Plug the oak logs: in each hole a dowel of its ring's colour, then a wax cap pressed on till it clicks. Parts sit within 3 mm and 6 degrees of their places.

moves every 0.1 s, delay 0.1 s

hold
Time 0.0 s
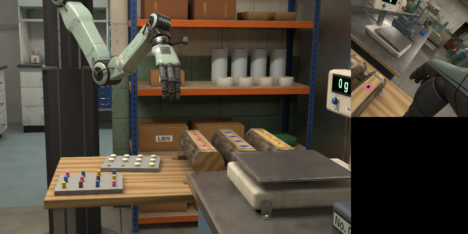C510 R496553642500600500522500402115t519487648i527625649m505626650r484626645e431544717

R499500499
hold
B500500502
R499500500
R499500499 B500500503
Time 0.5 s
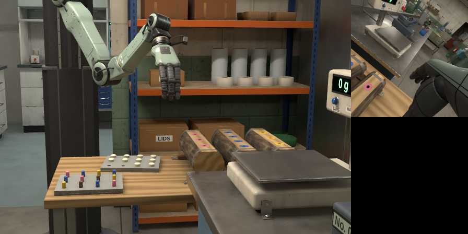C510 R496553642500600500522500403115t519487648i527625649m505626650r484626645e431544717

R498500498500501500500 B500500504
R497500498 B500500505
R497500498 B500500505
R496500497500501500500 B500500506
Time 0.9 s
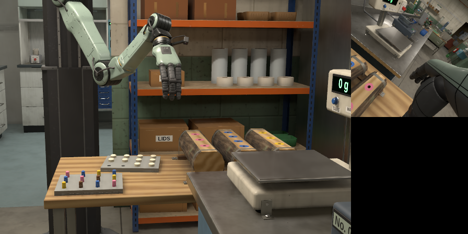C510 R496553643500600500522500403115t519487648i527625649m505626650r484626645e431544718

R495500496 B500500507
R495500495500501500500 B500500507
R494500494500501500500 B500500508
R493499494500502500500 B500500509
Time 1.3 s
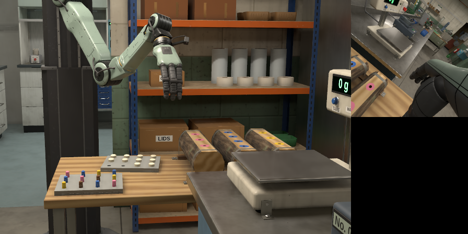C510 R497553644500600500523500403115t519487648i527625649m505626650r484626645e431544718

R493499494 B500500509
R492500493500502500500 B500500509
R491500492 B500500510
R491500492500502500500 B500500511
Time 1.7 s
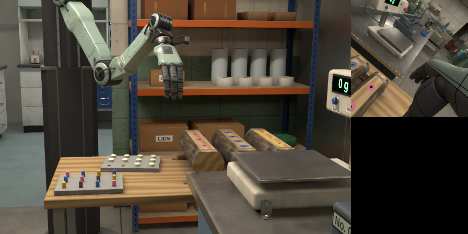C510 R498553644500600500523500403115t519487648i527625649m505626650r484626645e432545718

R491500492 B500500512
R490500491500502500500 B500500513
R489500491500503500500 B500500513
R488499490500503500500 B500500513
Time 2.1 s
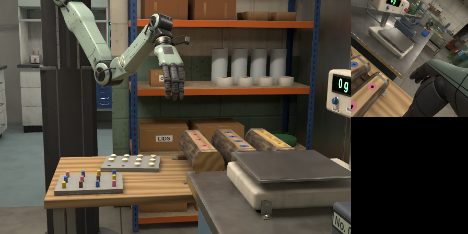C510 R498553645501600500524500403115t519487648i527625649m505626650r484626645e432545718

R487500489500503500500 B500500514
R487500489 B500500515
R487500488499502500500 B500500515
R487500488499503500500 B500500516
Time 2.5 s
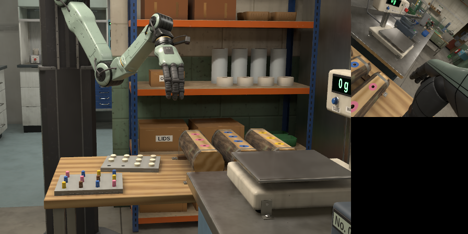C510 R499553645501600500525500403115t519487648i527625649m505626650r484626645e433545719

R486500488500504501500 B500500517
R485499487500504501500 B500500517
R485499486500503500500 B500500517
R484500486500503500500 B500500518
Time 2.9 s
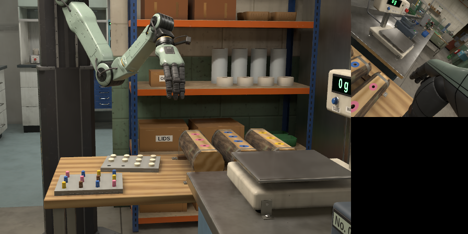C510 R499553646500600500524500403115t519487648i527625649m505626650r484626645e434545719

R484500485500504500500 B500500518
R484500485500504500500 B500500519
R483500485500503500500 B500500519
R483500485500503500500 B500500520
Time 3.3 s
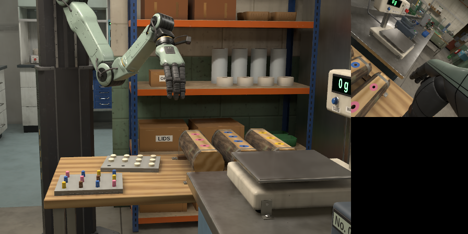C510 R500553646500600500525500403115t519487648i527625649m505626650r484626645e434545720

R482500484500504500500 B500500520
R482500484500504500500 B500500521
R481500484499504500500 B500500521
R481500483499504500500 B500500522
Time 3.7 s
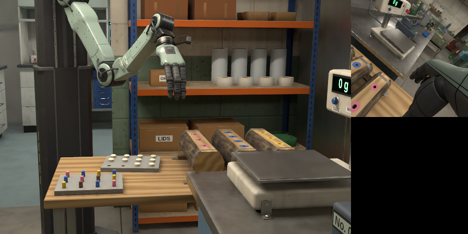C510 R500553646501600500525500403115t519487648i527625649m505626650r484626645e435546720

R481500482500504501500 B500500522
R480500482500505501500 B500500522
R480500482500505500500 B500500522
R479500481500504500500 B500500522
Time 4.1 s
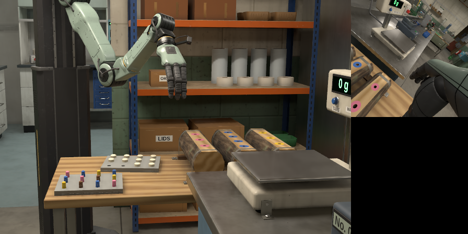C510 R500553647500600500525500403115t519487648i527625649m505626650r484626645e436546721

R479499481500504500500 B500500523
R479500482500505500500 B500500524
R479500482500505500500 B500500524
R479500481500505500500 B500500524
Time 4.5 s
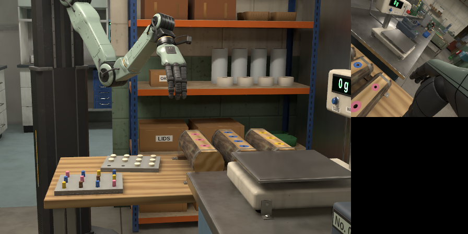C510 R501553647501600501525500403115t519487648i527625649m505626650r484626645e436546721

R478500480499505500500 B500500524
R478500480499505501500 B500500524
R478500480500505501500 B500500524
R478500479500505500500 B500500524
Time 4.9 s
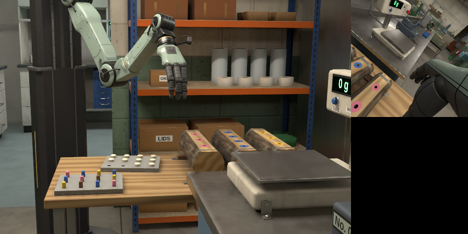C510 R501553647500600500525500403115t519487648i527625649m505626650r484626645e437546722

R478500479500504500500 B500500525
R477500480500504500500 B500500525
R477500480500505500500 B500500525
R477500480499505500500 B500500525
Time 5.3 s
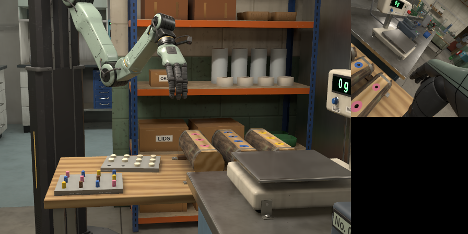C510 R501553647501600500526500403115t519487648i527625649m505626650r484626645e437546723

R477500479499505500500 B500500525
R477500479500505500500 B500500525
R477500479500505501500 B500500525
R477500479500505501500 B500500525
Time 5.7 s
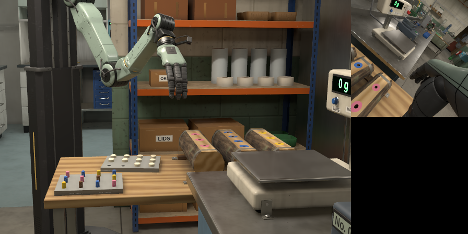C510 R501553647501600500526500403115t519487648i527625649m505626650r484626645e438546723

R477500480500505500500 B500500525
R477499480500505500500 B500500525
R477499479500506500500 B500500525
R477500479499506500500 B500500525
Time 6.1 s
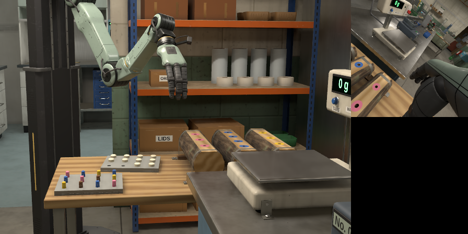C510 R501553647500600501526500403115t519487648i527625649m505626650r484626645e439546724

R478500479499505500500 B500500525
R477500479500505500500 B500500525
R477500480500505500500 B500500524
R477500480500505501500 B500500524
